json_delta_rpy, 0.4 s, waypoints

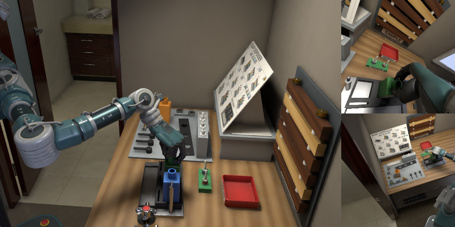R 390 -628 135, 0 -1 -100, 42 -91 1, 17, tips 15 32 124, 23 64 125, 6 63 124, -10 43 56, -22 42 51. Base. Camera -174 -1245 750, 59 66 -47, 75 -66 2

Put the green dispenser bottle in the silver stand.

{"arm": {"position": {"x": -2.7, "y": 1.0, "z": -18.3}, "grip": 0.02, "thumb": {"thumb_x": 2.8, "thumb_y": 29.6, "thumb_z": -12.6}, "index": {"index_x": -2.0, "index_y": -15.5, "index_z": -5.1}, "middle": {"middle_x": -0.1, "middle_y": -13.4, "middle_z": -5.5}, "ring": {"ring_x": -0.2, "ring_y": -0.3, "ring_z": 0.1}, "little": {"little_x": 0.8, "little_y": -0.9, "little_z": 0.6}}, "base": {"forward": 0.0, "left": 0.1, "turn_left": 0.0}}
